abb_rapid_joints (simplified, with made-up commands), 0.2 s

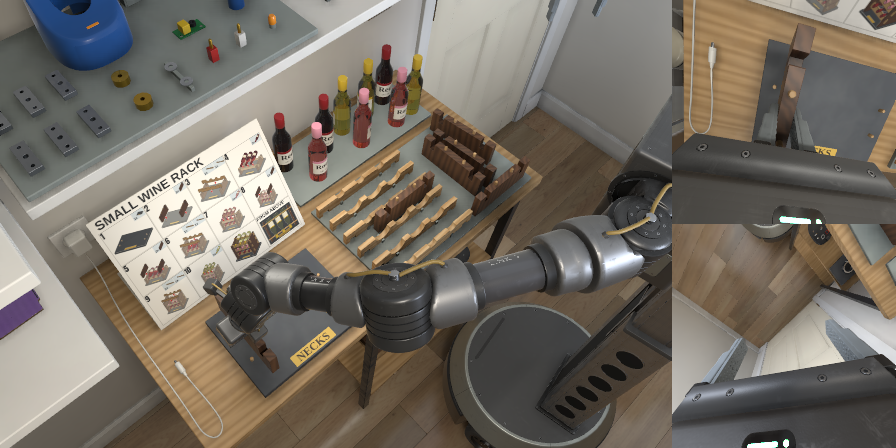R joints 142 54 -141 119 -71 21 -172, 431 -420 291, 0 0 -100, 68 74 0, 110. L joints 96 60 -126 55 -49 22 -96, 563 658 108, 26 -5 -96, -18 -98 1, 18. Torso joints 873. Base. Camera 135 903 1216, 34 -42 -84, -78 -62 0
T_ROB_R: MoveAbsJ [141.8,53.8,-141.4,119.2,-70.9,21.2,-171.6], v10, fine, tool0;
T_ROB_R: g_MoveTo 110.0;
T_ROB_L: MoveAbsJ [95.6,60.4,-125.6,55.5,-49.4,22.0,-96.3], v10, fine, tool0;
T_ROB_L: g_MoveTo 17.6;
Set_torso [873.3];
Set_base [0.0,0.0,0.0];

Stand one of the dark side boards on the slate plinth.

T_ROB_R: MoveAbsJ [141.8,53.9,-141.5,119.3,-70.9,21.2,-171.6], v10, fine, tool0;
T_ROB_L: MoveAbsJ [92.6,59.0,-126.1,50.3,-47.2,24.9,-97.7], v150, fine, tool0;
T_ROB_L: g_MoveTo 0.0;
